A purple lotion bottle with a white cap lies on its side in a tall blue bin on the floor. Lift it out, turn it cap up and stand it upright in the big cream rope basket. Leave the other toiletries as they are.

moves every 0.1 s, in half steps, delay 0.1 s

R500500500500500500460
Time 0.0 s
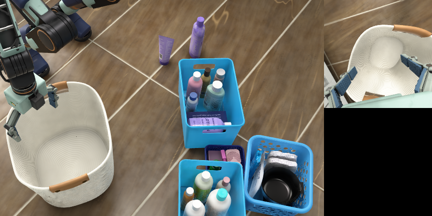C557 R429795431500600500560500580138e415646466

R512498503500498500460
R532494508498496499460
R555492515497494497460
R574488521497492497465
R588486525495488496500
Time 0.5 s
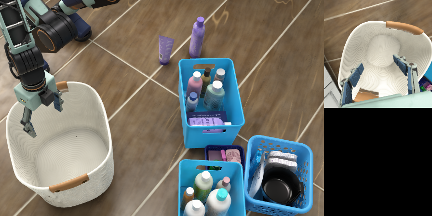C557 R438794433502600499557500582093e420644466

R599484528494486495500
R602484527494484495500
R604484528493482492500
R604484528493480492500
R606486529493478492500
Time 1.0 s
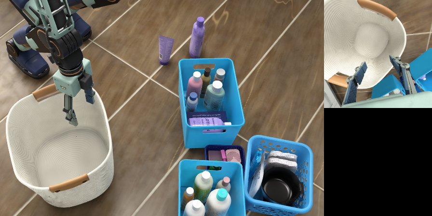C557 R465789441508599493544503590080e440637467

R606490529491478491500
R604494528491478491500
R606504529491478491500
R604514528491478491500
R603526530491476491500
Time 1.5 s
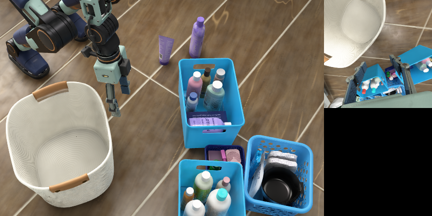C557 R494788449518598487525508596080e463635474

R599532528491478491500
R602536527491478491500
R598536526491480491500
R597538528493480492500
R597538528493482492500
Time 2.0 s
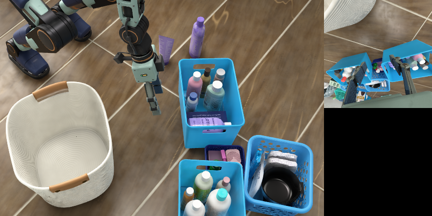C557 R521798457528595484506515599080e484645483

R599534528493484492500
R601532529494486495500
R593528528495488496500
R578522523495492496500
R562514518
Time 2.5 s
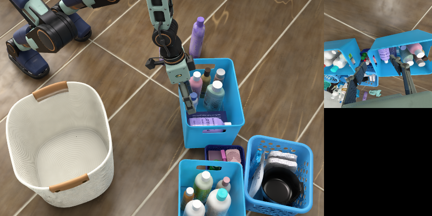C557 R547807464535592484493520598080e496659493

R547510513
R528504506
hold
hold
hold
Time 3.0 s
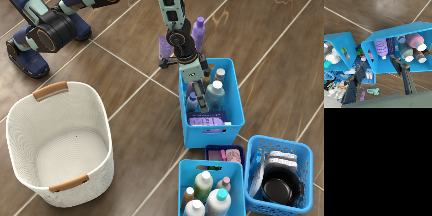C557 R555808467535592483493521598080e500664497

R500506500
R500520500e500520500
R500536500e500536500
R500544500e500542500
R500536500e502536501
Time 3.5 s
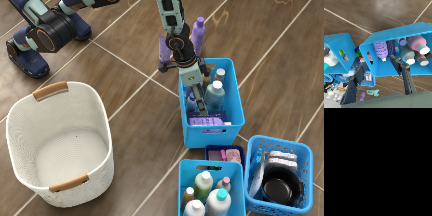C557 R555815467536592483493521598080e500671497

R500524500
hold
Re500502500
hold
hold
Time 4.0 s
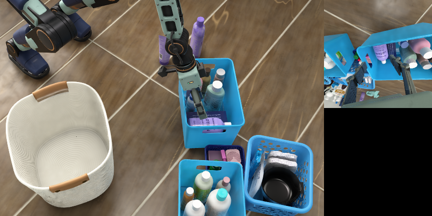C557 R555818467536592483493521598080e500674497

hold
R513518500
R530538501503500499500
R541558501505500498500
R542568500
R530574501503500497500
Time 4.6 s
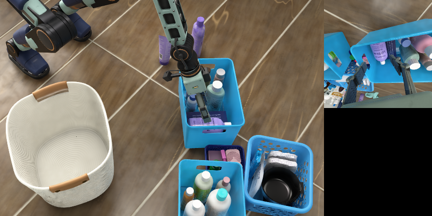C557 R561825467536592485493519598080e498684496

R520570500
R509558500
R502548501
R502536501
R500532504
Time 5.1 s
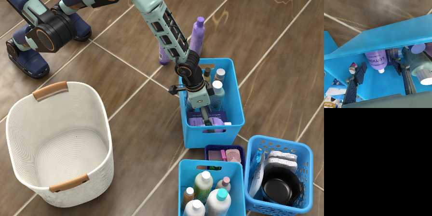C557 R566844467537592487493517598080e490712500

R500524504
R499518506
R499512506
hold
hold
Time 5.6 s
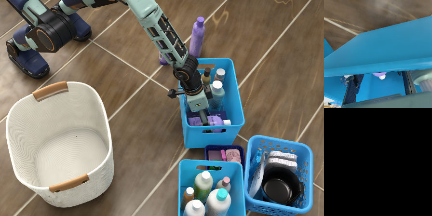C557 R566849468537592487493517598080e489718503

hold
hold
hold
hold
hold
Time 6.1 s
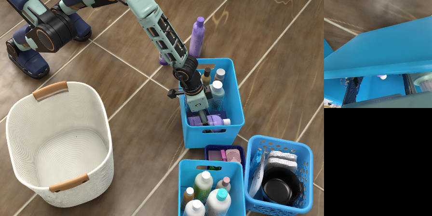C557 R566849468537592486493517598080e489717503

hold
hold
hold
hold
hold
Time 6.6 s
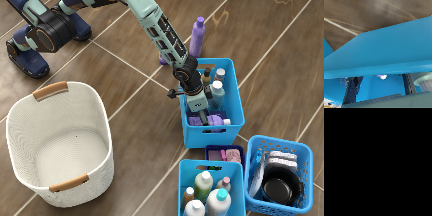C557 R566849468537592486493517598080e489717503

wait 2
R500504500
R500508500
R500510500
R500500500
hold
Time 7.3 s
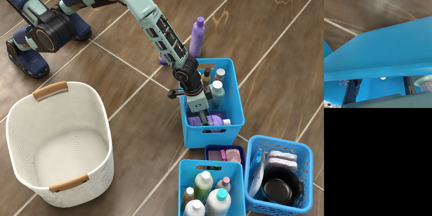C557 R566849468537592487493517598080e488719503

R500500500
hold
hold
hold
R501500498500500500466
hold
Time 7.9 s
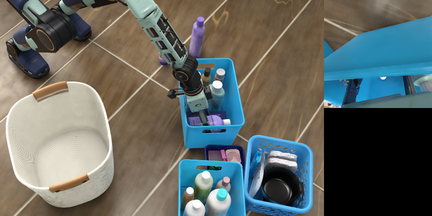C557 R566849468537592487493517598080e488718503

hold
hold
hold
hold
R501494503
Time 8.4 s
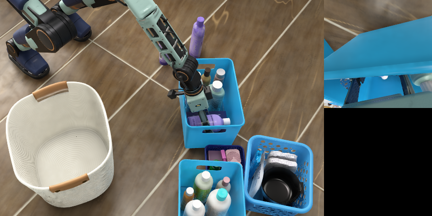C557 R566849468537592487493517598067e488718503

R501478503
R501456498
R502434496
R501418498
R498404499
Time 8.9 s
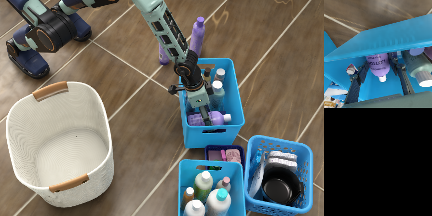C557 R566838468538592486493518598066e495699497

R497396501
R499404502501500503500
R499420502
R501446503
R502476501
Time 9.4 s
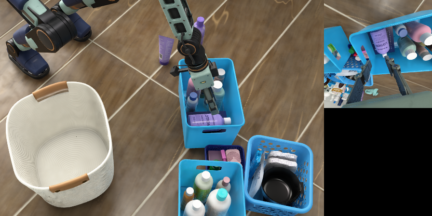C557 R566815468537592486493518598046e499675496

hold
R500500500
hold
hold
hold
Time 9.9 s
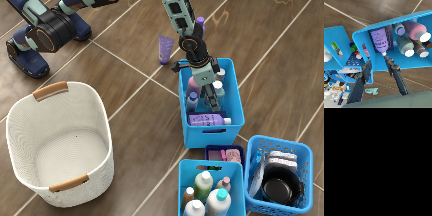C557 R566812468537592486493517598046e499672495

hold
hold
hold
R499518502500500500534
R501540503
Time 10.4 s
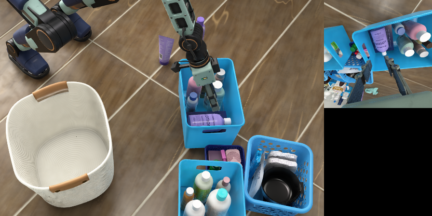C557 R566812468537592486493517598046e499674495

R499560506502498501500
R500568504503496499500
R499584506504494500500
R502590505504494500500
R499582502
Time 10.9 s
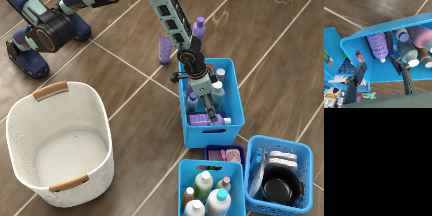C557 R566831469536593490489514598080e492698494

R500568500
R500554500
R500544500
R502532501
R500522500
